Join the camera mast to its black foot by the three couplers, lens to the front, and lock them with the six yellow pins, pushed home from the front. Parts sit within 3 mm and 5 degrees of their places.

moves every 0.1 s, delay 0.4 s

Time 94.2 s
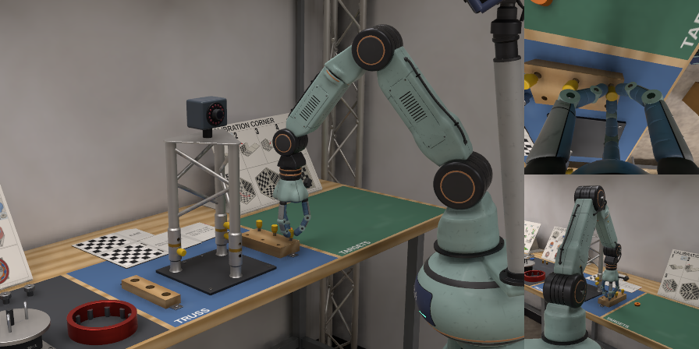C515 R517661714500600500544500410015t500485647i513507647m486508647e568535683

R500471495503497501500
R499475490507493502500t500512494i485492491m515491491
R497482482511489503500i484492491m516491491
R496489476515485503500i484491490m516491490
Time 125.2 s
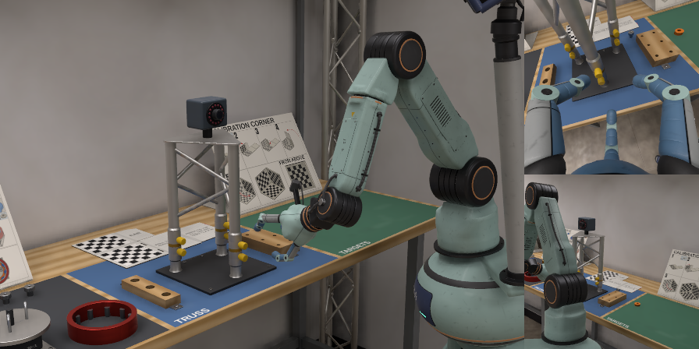C515 R505642650447550569580556521070t500457647i537521646m463522647e569536636

hold
hold
hold
hold
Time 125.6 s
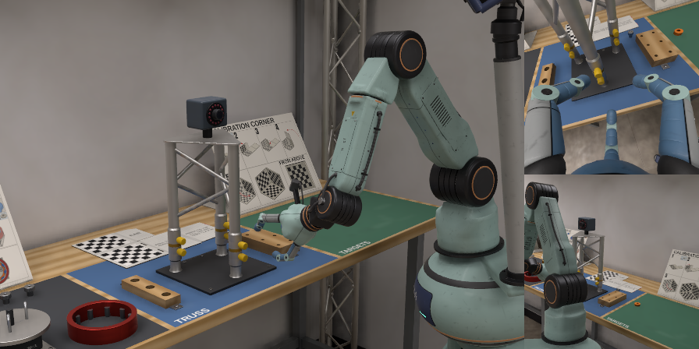C515 R505642650448550569580555521070t500457647i537521646m463522647e570535636

hold
hold
hold
hold
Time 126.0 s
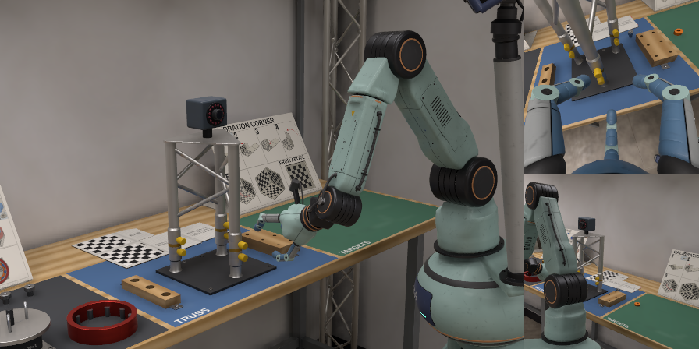C515 R505642650448550569580556521070t500457647i537521646m463522647e570535636

done
